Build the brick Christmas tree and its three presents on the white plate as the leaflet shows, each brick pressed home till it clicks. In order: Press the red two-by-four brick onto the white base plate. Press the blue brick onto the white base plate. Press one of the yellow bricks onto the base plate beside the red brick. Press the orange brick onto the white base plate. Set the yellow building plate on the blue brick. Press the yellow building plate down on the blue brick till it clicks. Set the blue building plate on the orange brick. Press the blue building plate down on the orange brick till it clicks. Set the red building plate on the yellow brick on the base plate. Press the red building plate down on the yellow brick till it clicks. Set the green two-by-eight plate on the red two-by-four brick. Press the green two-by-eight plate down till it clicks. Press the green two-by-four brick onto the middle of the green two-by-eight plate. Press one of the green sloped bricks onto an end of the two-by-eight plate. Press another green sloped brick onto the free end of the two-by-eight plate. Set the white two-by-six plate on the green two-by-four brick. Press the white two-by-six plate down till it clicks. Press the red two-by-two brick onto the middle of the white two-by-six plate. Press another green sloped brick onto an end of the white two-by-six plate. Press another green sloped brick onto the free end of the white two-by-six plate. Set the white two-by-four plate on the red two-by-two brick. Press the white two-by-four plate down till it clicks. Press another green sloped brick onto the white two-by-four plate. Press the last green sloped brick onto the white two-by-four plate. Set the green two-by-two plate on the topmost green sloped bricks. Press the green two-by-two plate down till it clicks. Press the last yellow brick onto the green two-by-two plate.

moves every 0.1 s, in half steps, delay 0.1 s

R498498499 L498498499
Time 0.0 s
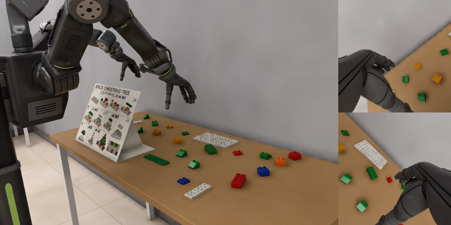C515 R503566519500600499575501566081t513490603i518589604m503590605r489590602l476588586e452480451 L451554624500600500426500433081t513510603i518411604m503410605r489410602l476412586e364495636

hold
Ri501500500r500491501l500498501
Rm501500500r500464495l502480506
Ri502500500m502500500r502446473l505455497 L496500500
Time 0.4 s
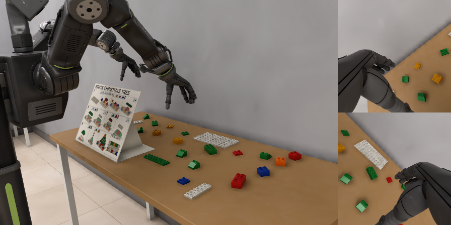C515 R503566519500600499575501566081t513490603i518589604m503590605r489577603l477583588e452480451 L451554623500600500426500433081t513510603i518411604m503410605r489410602l476412586e364495636

R496498500r502456456l506448473
Rl504466460
hold
Rl500500488
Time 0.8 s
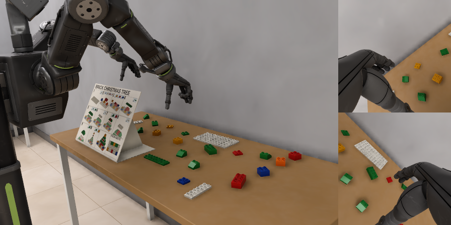C515 R503566519500600499575501566081t513489603i520589604m505590605r491533560l482532555e452480451 L451554623500600500426500433081t513510603i518411604m503410605r489410602l476412586e364495636

Rr500500498l501500497
R499498497r500500498l501500498
R507496490501506498500
R520494474503514497500r500500498e495514481
R535494454507524499500e492526464
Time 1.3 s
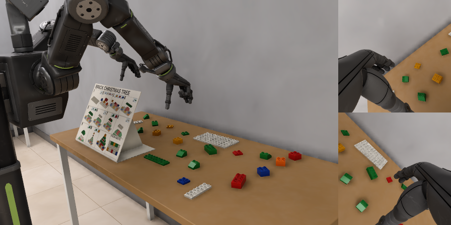C515 R503565519500600500576500565081t513489603i520589604m505590605r491533558l483532551e451481450 L451554624500600500426500433081t513510603i518411604m503410605r489410602l476412586e364495636

R551496432509534499500l500501499e489542445 L498498499
R561500413513546499500e486556435
R566512396516554503500r500501499e485572428
R569526384517560505500e486588425
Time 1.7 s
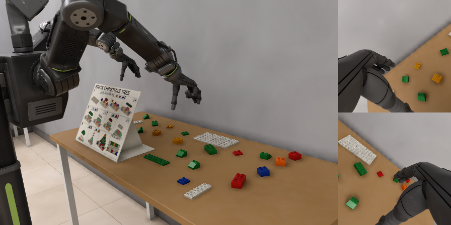C515 R511565508501600505587497550081t513489603i520589604m505590605r491533556l482533550e449488441 L451554623500600500426500433081t513510603i518411604m503410605r489410602l476412586e364495636

R566546380518564510500e492606427
R561570387518566514500e503620436
R554592404516564518500e515630450
R547610425513560521500e526634465
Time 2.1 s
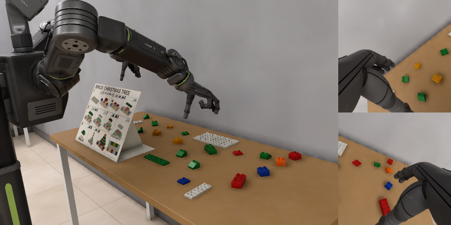C515 R522572490499599516598498518081t513489603i520589604m505590605r492534556l482533550e448505430 L451554623500600500426500433081t513510603i518411604m503410605r489410602l476412586e364495636

R543620451508554523500e542632488
R541620476503550523500e552624505
R540612498496544520500e565608526
R542594514489538515500e570590541 Le503504499
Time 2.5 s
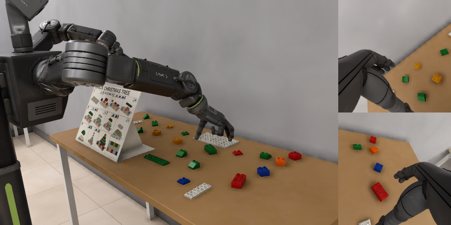C515 R529590482492597523599511488081t513489603i520589604m505590605r492534556l482533550e455524429 L451554623500600500426500433081t513510603i518411604m503410605r489410602l476412586e364496636

R547574522483532510500e573568553 Le504504500
R551548524479528504500e570546560
R556526522475524498500
R557504514475522492500
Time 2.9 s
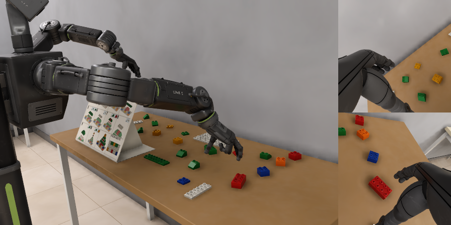C515 R536602485490598518594515471081t513489603i520589604m505590605r492534556l482533550e465533437 L451554623500600500426500433081t513510603i518411604m503410605r489410602l476412586e364496637

R555488508474520489500e550504552
R549478502478518486500e542490549 Le502496501
R542472498479516487500e536486539
R535472495484512487500e526482531 Le503502499
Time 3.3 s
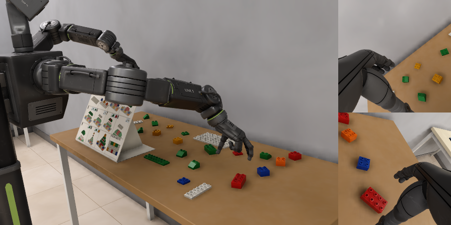C515 R545602486495600506591507460081t513489603i520589604m505590605r492534556l482533550e472533444 L451554624500600500426500433081t513510603i518411604m503410605r489410602l476412586e364495637

R522478494489508491500
R512484497
hold
hold
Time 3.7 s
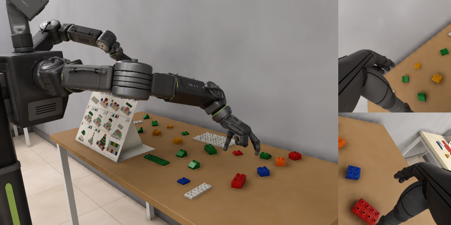C515 R549599485500600501590501456081t513489603i520589604m505590605r492534556l482533550e474531446 L451554623500600500426500433081t513510603i518411604m503410605r489410602l476412586e364496637

R497498501
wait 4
R496496500
R494496499
hold
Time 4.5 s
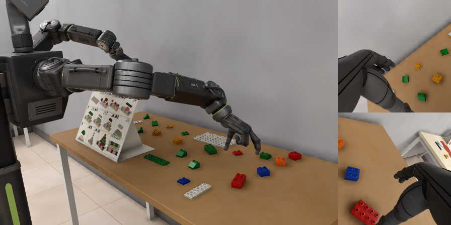C515 R549599485500600500590500455081t513489603i520589604m505590605r492534556l482533550e474531446 L451554623500600500426500433081t513510603i518411604m503410605r489410602l476412586e364496636

hold
hold
R496500500i500499500
R494518499500502500500t500505501i500492501m500495500
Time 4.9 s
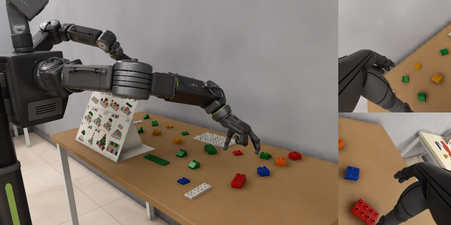C515 R548599485500600500590500455081t513489603i520589604m505590605r492534556l482533550e474531446 L451554623500600500426500433081t513510603i518411604m503410605r489410602l476412586e364496636

R491540501
R488556502i500493501m500495500
R488562502500502500500t500506500i500495500m500495500e514514519 Le502502501
R488560502t500506500i500495500m500495500e514516519
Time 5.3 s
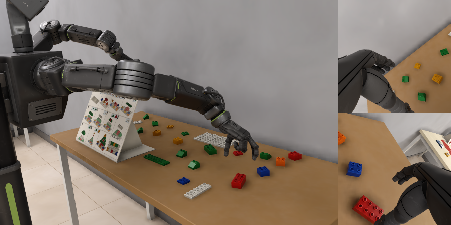C515 R547606485500600500589500454074t513495604i520579606m505584605r492534556l482533550e475532448 L451554623500600500426500433081t513510603i518411604m503410605r489410602l476412586e364496636

R490558502500502500500t500506500i500496500m500495500e513516521
R493554501t500506500i500496500m500495500
R493550501500502500500t500506500i500495500m500495500
R493546501t500506500m500495500
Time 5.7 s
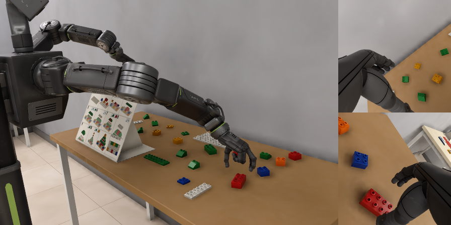C515 R546615485500600500589500453060t513503604i520574605m505577605r492534556l482533550e477534451 L451554623500600500426500433081t513510603i518411604m503410605r489410602l476412586e364496637

R496542500t500506500i500496500m500495500
R496536500t500505500i500495500m500495500
R497532501t500505500m500495500
R496524500t500505500i500495500m500495500
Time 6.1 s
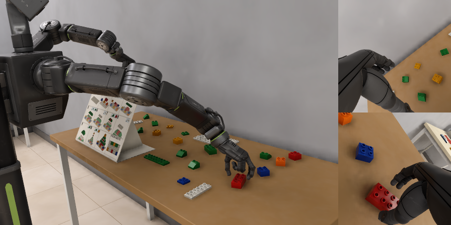C515 R546622485500600500588500453048t513509604i520568605m505571605r492534556l482533550e479536453 L451554623500600500426500433081t513510603i518411604m503410605r489410602l476412586e364496637

R497518501t500505500i500495500m500495500
R498510499t500504500i500495500m500495500
Rt500504500i500495500m500495500
Rt500504500i500495500m500495500
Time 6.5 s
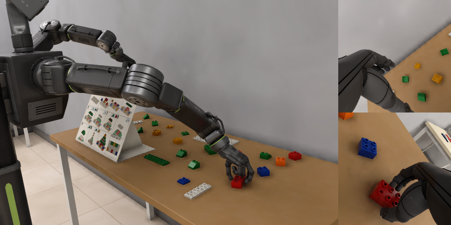C515 R546624485500600500588500453036t513515604i520562605m505565605r492534556l482533550e479537454 L451554623500600500426500433081t513510603i518411604m503410605r489410602l476412586e364496637

Ri500495500m500495500
Rt500504500i500495500m500495500
Rt500504500i500494500m500495500
Rt500499500i500500499m500495500
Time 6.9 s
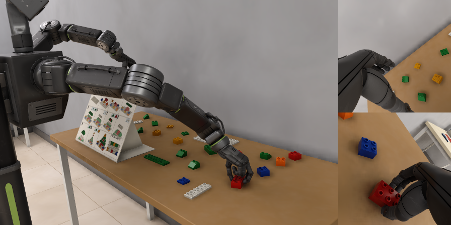C515 R546624485500600500588500453029t513517605i520558606m505559605r492534556l482533550e479537454 L451554623500600500426500433081t513510603i518411604m503410605r489410602l476412586e364496637

Rt500501500i500498500m500499500
Rt501512498i499494499m500496499r500500499
Rt502522494i499489497m500493496r500500497l500500498
Rt502528491i498486495m500489495
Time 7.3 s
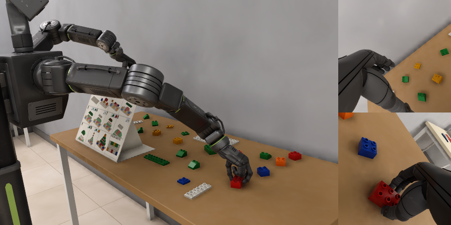C515 R546624485500600500588500453027t513518604i520557606m505558605r492534555l482533549e479537454 L451554623500600500426500433081t513510603i518411604m503410605r489410602l476412586e364496637

Rt502526492
Ri498485496m499488496r500500498l501500498
Rt503526492r500500498
Rr500500498l501500498 L496498500
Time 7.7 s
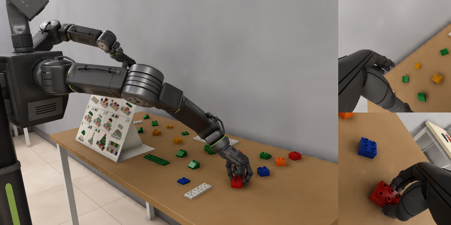C515 R546624485500600500588500453026t512518604i520557606m505557605r492534552l483533547e479537454 L451554623500600500426500433081t513510603i518411604m503410605r489410602l476412586e364496637

L494498499
Rr500500498l500500498
hold
L496498500
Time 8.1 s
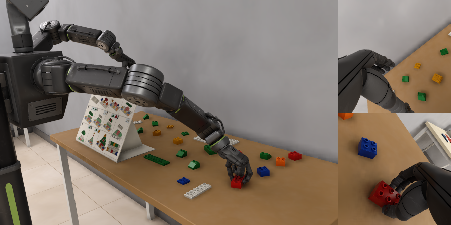C515 R546624485500600500588500453026t512518604i520557606m505557605r492533549l482534544e479537454 L451554623500600500426500433081t513510603i518411604m503410605r489410602l476412586e363496637

Rr500501498l500501499
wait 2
R497490501 L515494480500510500500
R497478501 L535490458500522500500
R497462501m500489496r500501499l500501499 L558486431500540500500e552498479
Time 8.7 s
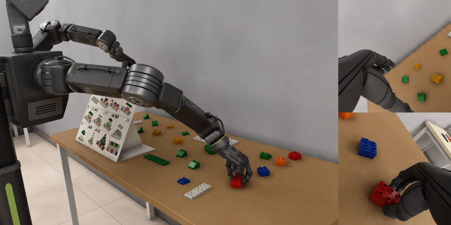C515 R546623485500600500588500453026t512518604i520557606m505557605r492534548l482534544e479537454 L452553621499600500423499436081t513510603i518411604m503410605r489410602l476412586e365496636

R498444499 L573484416501554498500e560500476
R497416501500502500500 L579482406501564498500e566506474
R495390507500504500500 L579480406499566497500e568512473
R492368525500506500500 L571482415499554497500
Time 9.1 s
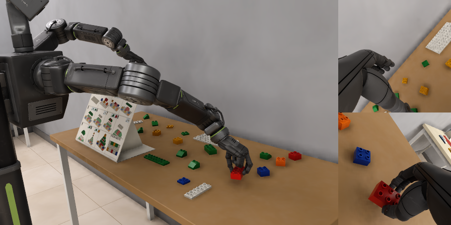C515 R546612486500600500588500452026t512518604i520557606m505557605r492535547l482535543e476534450 L465551608499600501407499462081t513510603i518411604m503410605r489410602l476412586e375496632

R486362548500502500500t504526491r499501499 L558486429499540497500
R474380582500490500500 L537490453499524497500
R460408614498472499500
R448442632498452499500
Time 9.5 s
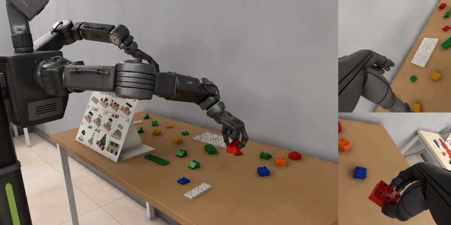C515 R544594496500600500590500455026t513519604i520557606m505557605r491536547l482535543e476531449 L472549599500600500402500479081t513510603i518411604m503410605r489410602l476412586e382497629

R440466635498438499500
R437480627500428500500e512490523 L498498499
R436486620500424500500e510486522
R433484615500422500500e512488518
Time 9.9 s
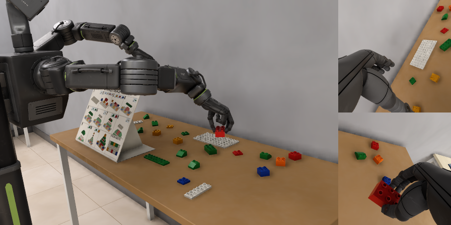C515 R535590516501600499599499489026t513519604i520557606m505557605r491536547l482535543e478530452 L473549599500600500402500480081t513510603i518411604m503410605r489410602l476412586e382497629

R427480615500420500500
R419470618502422501500
R411460621502424501500
R408452619502434501500
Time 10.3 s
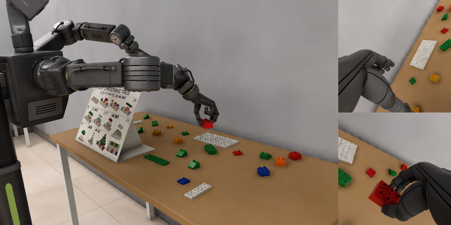C515 R524586534501600499596500530026t513519604i520557606m505557605r491536547l482535543e480528455 L473549599500600500402500480081t513510603i518411604m503410605r489410602l476412586e382497628

R408450613500446500500e525474554
R419460594500464500500e524474556
R433472571500478500500e520478550
R455486544t502525492i498484495
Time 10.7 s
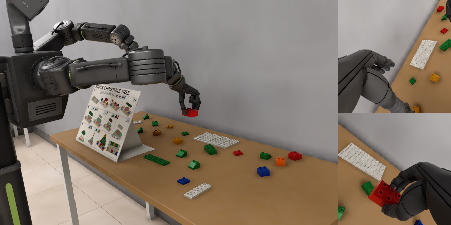C515 R512579550501600499586499551026t513519604i520557606m505557605r491536547l482535543e483525463 L473549599500600500402500480081t513510603i518411604m503410605r489410602l476412586e382497628

R475494524
hold
hold
hold
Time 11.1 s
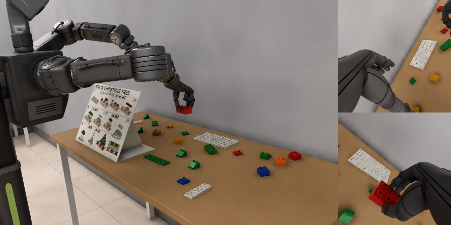C515 R509579553501600500585500553026t513519604i520557606m505557605r491536547l482535543e484524465 L473549599500600500402500480081t513510603i518411604m503410605r489410602l476412586e382497628

hold
R496494500 L496494500
R496482498e501482503 L496482500e501484498
R496462498e501464503 L496464500e501466498
R498444499e501448503 L497444501e501450498
